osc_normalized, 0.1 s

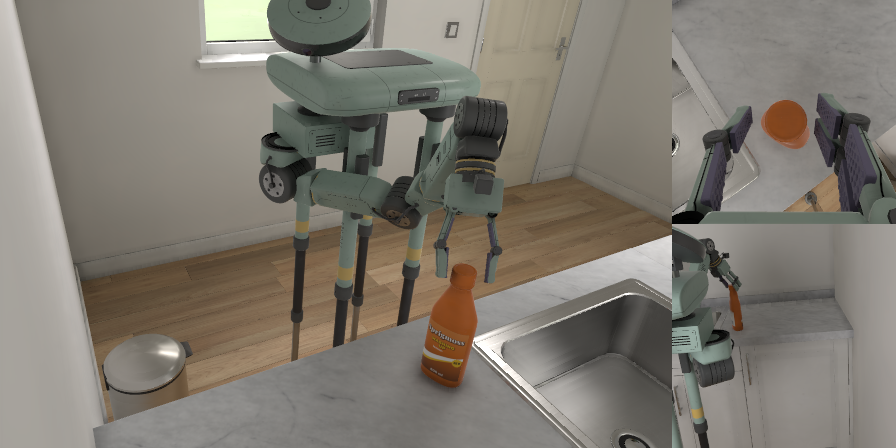R 216 667 227, 33 47 -82, 82 -57 0, 62. Camera 747 1144 679, -45 -75 -49, -87 48 7

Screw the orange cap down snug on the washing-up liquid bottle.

[0.003, 0.000, -0.006, -0.005, 0.002, 0.192, -0.04]
